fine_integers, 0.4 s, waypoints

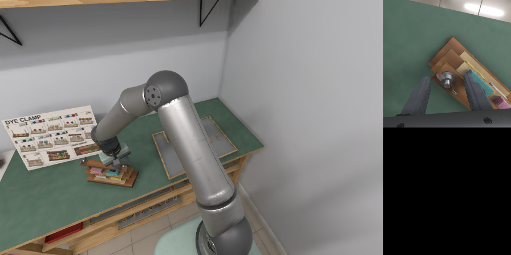R 478 276 912, 0 0 -100, -28 96 0, 46. Base. Camera 7 118 1551, 64 -28 -72, -39 -92 0
47799,27592,91163,4462,-31053,21,4648,0,0,0

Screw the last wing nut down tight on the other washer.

47787,27581,91143,4554,-31017,8,648,0,-3,0
